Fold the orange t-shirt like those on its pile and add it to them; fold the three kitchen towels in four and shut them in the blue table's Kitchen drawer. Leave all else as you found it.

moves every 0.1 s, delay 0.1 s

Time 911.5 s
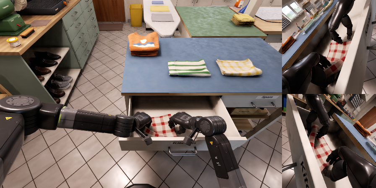C548 R542657330495600506439493579026t515526624i521568625m504567625r487567622l472569609e574633238 L503657331504600506439507421028t515475624i521432625m504432625r487432621l473430609e412583302 E500546

R499489499 L500489498499500501500i500496500r500495500
R499484498498500499500 L500485498498500502500t500501500
R499482497498500499500 L500483497498500502500
R500480496 L500480497
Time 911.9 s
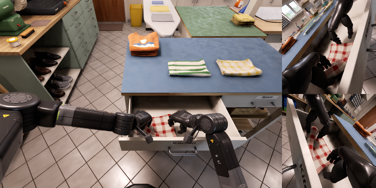C548 R542652330497600504439495579036t515521625i521572626m504572626r487572622l472575609e574633240 L504653330503600504439505421036t515479625i521428625m504428626r488427621l473425609e412579304 E500546

R500479497 L500478497
R500473499501500501500 L500473500501500499500e496483503
R500468503503500502500 L500468503503500497500e493481502
R500461507505500504500 L499461507505500496500
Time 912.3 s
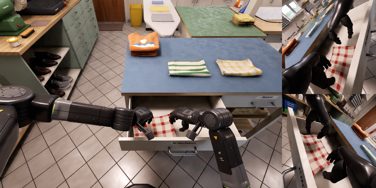C548 R542643330496600505439493579036t515521625i521572626m504572626r487573622l472575609e575632243 L504643330504600505439506421036t515479625i521428625m504428626r488427621l473425609e410573305 E500546

R501460509507500505500 L498460508506500495500
R501472506 L499472506505500496500
R500488502 L499488502
hold
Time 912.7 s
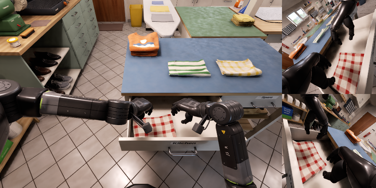C548 R542632332492599511439486578036t515521625i521572626m504572626r487573622l472575609e575631248 L503632333509599511439514422036t515479625i521428625m504428626r488427621l473425609e407569304 E500546

L500499500
hold
R500493502501499501500t500501500 L496492503501499500500t500499500i500501500r500501500l500501500
R502484505503498503500 L489480510502497499500
R503476508505497504500i500499500m500499500r500499500l500499500 L482470516504496497500m500501500e482482494
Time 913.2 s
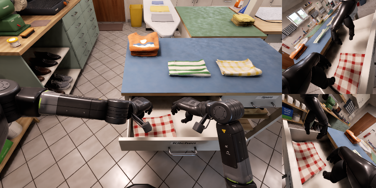C548 R542629333490599513438484577035t515522625i521572626m504572626r487573622l472575609e575631249 L502629334509599513440516421035t515478625i521428625m504428626r488428621l473426609e405568303 E500546

R503474509505497504500 L477468518504496497500
R503473510506497504500t500501500i500498500m500498500r500498500l500498500 L474469516504496497500t500497500i500501500r500501500l500501500
R503474510505498505500i500499500r500499500l500499500 L472472515504495497500t500499500m500501500
R503475510506498505500t500501500i500499500l500499500 L469474515505495497500t500497500i500501500
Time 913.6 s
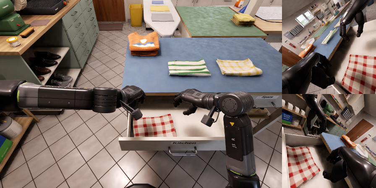C548 R543619337484597519437475573033t515523625i521570626m504570626r487571622l473573609e577629255 L493617341512597519446522419032t515476625i521429625m504429626r488429621l473427609e396561299 E500546

R503476509506499505500 L467476514505496497500t500501500m500501500
R503477509507500506500t500501500 L465477514504497497500t501500500i500501500r500501500l500501500e472488477
R503478509507501506500 L462479514504497498500t500501500e472487475
R503479509507501506500r500499500l500499500 L459481514504497498500m500501500e473488473
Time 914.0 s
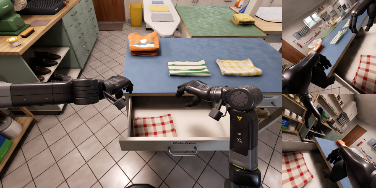C548 R544611342476593527439464570031t515523625i521570625m504570626r487571622l473573609e576628259 L479609347515596525451529418031t515476625i521430625m504430625r488430621l473427609e386557290 E500546

R503480509507501506500 L457482514505497498500e472492470
R502480510507501506500i500499500m500499500 L454483514505497497500t500499500e474493468
R502480510507501506500 L452485514505497497500
R502484507505500505500 L460489511
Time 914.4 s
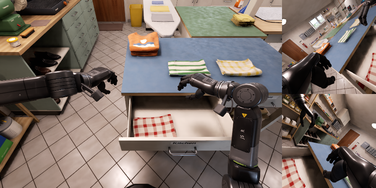C548 R545603346469588536443453567031t515524625i521569625m504569625r487570622l473572609e575627261 L462602354517593532455536418030t515476625i521430625m504431625r488430621l473428609e375554278 E500546

R502491503503500503500 L478495505501498499500
R501497501
hold
hold
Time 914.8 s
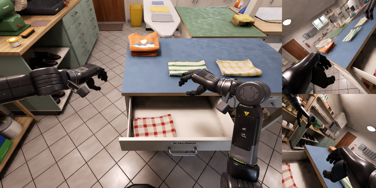C548 R545601347467586538444449566030t515524625i521569625m504569625r487570622l473572609e575627262 L456601355518593533457538418030t515476625i521430625m504431625r488430621l473428609e373554274 E500546

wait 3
R501499499 L501499499
hold
hold
L501499499
R498497500502499499500e505499501
R494493500504496499500e507498503
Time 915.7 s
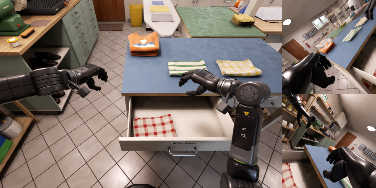C548 R545601347467586538444449566030t515524625i521569625m504569625r487570622l473572609e575627262 L456601355517593533457537418030t515476625i521430625m504431625r488430621l473428609e373554275 E500546

R489488500506493499500e509496505
R484483500509490499500e510494507
R480480499511487499500e514492508
R476477498513485499500e516490509
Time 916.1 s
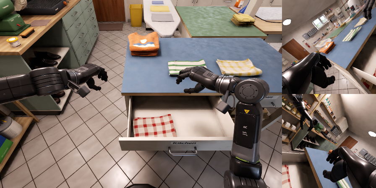C548 R540596348465583543437445555030t515524625i521569625m504569625r487570622l473572609e579625265 L456601355517593533457537418030t515476625i521430625m504431625r488430621l473428609e373553275 E500546

R472475496515483499500e519487510
R469474493516481500500e521485510
R469473489517480501500e524483511
R469472487516479503500e526480511
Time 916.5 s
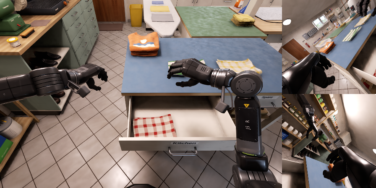C548 R528586346455575549426438527030t515524625i521569625m504569625r487570622l473572609e588619269 L456601355517593533457537418030t515476625i521430625m504431625r488430621l473428609e373554275 E500546

R470474485515480504500e528477511
R473475484514481505500e529474510
R477478484512483507500e530473508
R481478486510486509500e529471507
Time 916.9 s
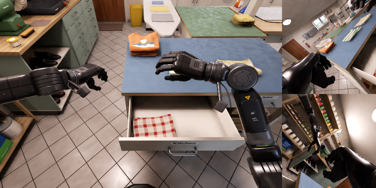C548 R516576341439562549426433494030t515524625i521569625m504569625r487570622l473572609e599609273 L456601355517593533457537418030t515476625i521430625m504431625r488430621l473428609e373554274 E500546

R486479490507489510500e529469506
R490480494505493511500e527468505
R494480500502497513500e524468503
R496480505499501514500e520470503
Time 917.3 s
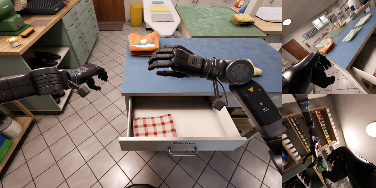C548 R510568337425549545438425478030t515524625i521569625m504569625r487570622l473572609e610596275 L456601355517593533457537418030t515476625i521430625m504431625r488430621l473428609e373553274 E500546

R499480510496505514500e517471503
R500483514494508513500e514474504
R501485518492510511500e511475505
R502491522490512509500e508476506
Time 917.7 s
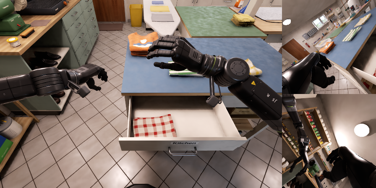C548 R509560342421538548451414487030t515524625i521569625m504569625r487570622l473572609e615586277 L456601355517593533457537418030t515476625i521430625m504431625r488430621l473428609e373554274 E500546

R503497524488514507500e506477506
R504505524486515504500
R506512523484516500500
R508520521484515497500e504480504
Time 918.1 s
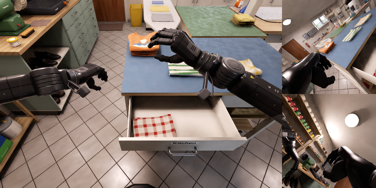C548 R511561352428541556457410511030t515524625i521569625m504569625r487570622l473572609e617577279 L456601355517593533457537418030t515476625i521430625m504431625r488430621l473428609e373553274 E500546

R511526518483515494500e504481503
R512533514482514491500e503484502
R514535510482513489500e504481502
R516537505482511488500e503483501
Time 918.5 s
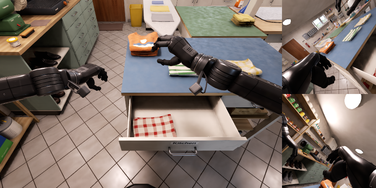C548 R516573360444560557455420540030t515524625i521569625m504569625r487570622l473572609e619570280 L456601355517593533457537418030t515476625i521430625m504431625r488430621l473428609e373553274 E500546

R517536501483509488500e504484500
R517534497484507488500e503486500
R516532494485506488500e501488501
R515529492486505489500
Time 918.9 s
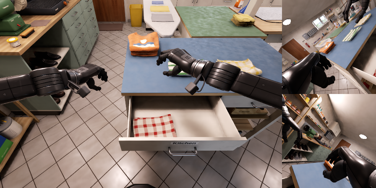C548 R523588360461579547449439561030t515524625i521569625m504569625r487570622l473572609e620565280 L456601355517593533457537418030t515476625i521430625m504431625r488430621l473428609e373553274 E500546

R514525491487504490500
R513520491489503492500
R510515492492502493500
R507511493494501495500
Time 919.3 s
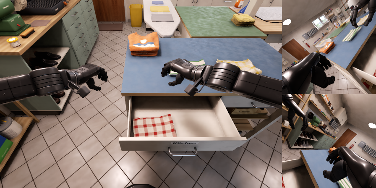C548 R529598356474590534446457573030t515524625i521569625m504569625r487570622l473572609e621562280 L456601355517593533457537418030t515476625i521430625m504431625r488430621l473428609e373554274 E500546

R504506495496501497500
R502502497
hold
hold
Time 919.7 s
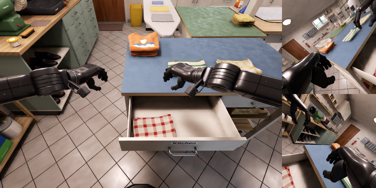C548 R530601355478593530446462575030t515524625i521569625m504569625r487570622l473572609e621561280 L456601355517593533457537418030t515476625i521430625m504431625r488430621l473428609e373554274 E500546

hold
B500499500
B500494500
B500486500
B500476500
